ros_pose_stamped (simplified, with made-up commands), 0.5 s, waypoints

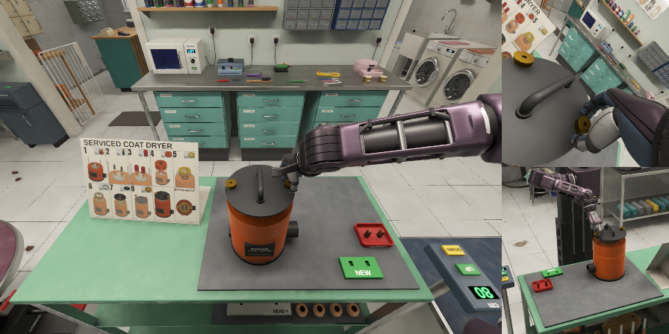R 480 -134 281, -1 -1 -100, 100 6 -1, 35, tips 12 16 104, 20 63 106, 5 63 105, -8 34 54, -18 33 49. Base. Camera 135 -10 653, 75 -6 -66, -8 -100 0
pose: {position: {x: 0.4803, y: -0.1341, z: 0.2814}, orientation: {x: -0.685, y: -0.728, z: 0.006, w: 0.000}}
gripper: {position: 0.0347}
thumb: {thumb_x: 0.0125, thumb_y: 0.0156, thumb_z: 0.1040}
index: {index_x: 0.0196, index_y: 0.0629, index_z: 0.1056}
middle: {middle_x: 0.0052, middle_y: 0.0631, middle_z: 0.1047}
ring: {ring_x: -0.0081, ring_y: 0.0338, ring_z: 0.0537}
little: {little_x: -0.0183, little_y: 0.0333, little_z: 0.0486}
base: {forward: 0.0000, left: 0.0000, turn_left: 0.000}

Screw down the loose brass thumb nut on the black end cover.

pose: {position: {x: 0.4812, y: -0.1357, z: 0.2823}, orientation: {x: -0.281, y: -0.960, z: 0.005, w: -0.002}}
gripper: {position: 0.0339}
thumb: {thumb_x: 0.0123, thumb_y: 0.0150, thumb_z: 0.1040}
index: {index_x: 0.0196, index_y: 0.0609, index_z: 0.1056}
middle: {middle_x: 0.0052, middle_y: 0.0629, middle_z: 0.1047}
ring: {ring_x: -0.0081, ring_y: 0.0338, ring_z: 0.0557}
little: {little_x: -0.0173, little_y: 0.0326, little_z: 0.0501}
base: {forward: 0.0001, left: 0.0000, turn_left: 0.000}
